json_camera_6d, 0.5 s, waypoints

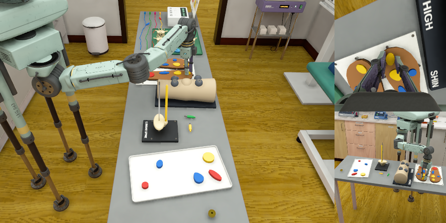R 109 -220 1360, 7 76 65, -33 63 -70, 23. Base. Camera 798, 3 -73 -68
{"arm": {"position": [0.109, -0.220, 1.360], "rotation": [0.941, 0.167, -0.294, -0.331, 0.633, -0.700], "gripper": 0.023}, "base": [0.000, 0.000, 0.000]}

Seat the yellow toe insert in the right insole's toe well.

{"arm": {"position": [0.109, -0.220, 1.360], "rotation": [0.942, 0.168, -0.290, -0.328, 0.631, -0.702], "gripper": 0.038}, "base": [0.000, 0.000, 0.000]}
